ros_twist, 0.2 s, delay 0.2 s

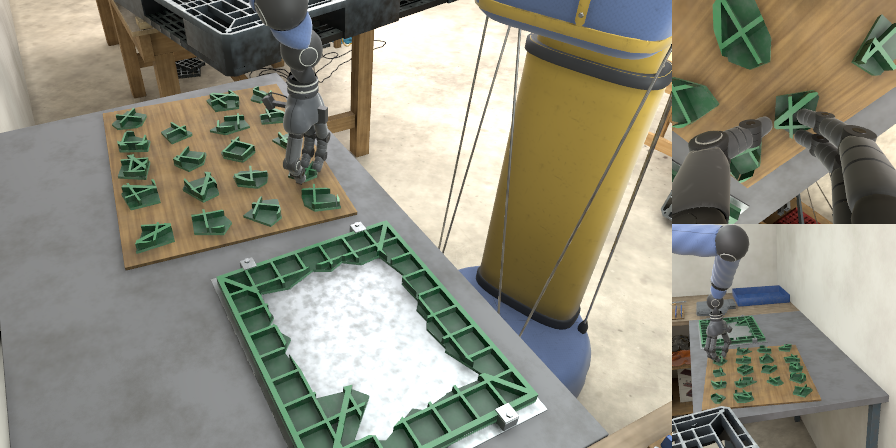R 516 -310 36, 0 -1 -100, -94 -34 0, 31, tips 0 -27 177, 15 26 178, -15 26 178. Base. Camera 1216 430 754, -55 -52 -65, -68 73 0

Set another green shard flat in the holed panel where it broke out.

twist: {linear: {x: -0.001, y: 0.001, z: -0.004}, angular: {x: 0.00, y: 0.00, z: 0.00}}
gripper: {position: 0.022}
thumb: {thumb_x: 0.000, thumb_y: 0.027, thumb_z: 0.001}
index: {index_x: 0.000, index_y: -0.023, index_z: -0.002}
middle: {middle_x: 0.000, middle_y: -0.025, middle_z: -0.002}
cmd_vel: {linear: {x: 0.000, y: 0.000}, angular: {z: 0.00}}
